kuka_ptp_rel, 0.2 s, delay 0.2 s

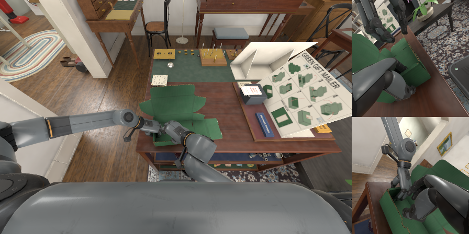R joints -10 31 -58 135 -13 -52 27, 354 30 926, 22 20 -95, 73 61 30, 33, tips 17 22 123, 26 72 125, 6 70 124, -15 71 121. L joints 41 67 -80 101 -75 29 116, 400 117 822, 0 0 -100, -15 99 0, 4, tips 16 -37 122, 24 -56 123, 6 -58 123, -14 -59 120. Torso joints 722. Base. Head 0 58. Camera 119 -1 1467, 53 0 -85, 0 -100 0

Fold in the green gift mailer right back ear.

R: PTP_REL {A1 -2.59, A2 12.11, A3 8.23, A4 1.82, A5 11.60, A6 10.49, A7 -2.42}
R: GRIP(21.7)
R: SET_thumb({thumb_x -0.1, thumb_y 6.4, thumb_z -0.8})
R: SET_index({index_x -0.1, index_y -2.8, index_z -0.8})
R: SET_middle({middle_x 0.0, middle_y -1.3, middle_z -0.2})
L: PTP_REL {A1 0.40, A2 -1.22, A3 0.63, A4 -2.04, A5 1.64, A6 2.93, A7 -3.94}
L: GRIP(0.0)
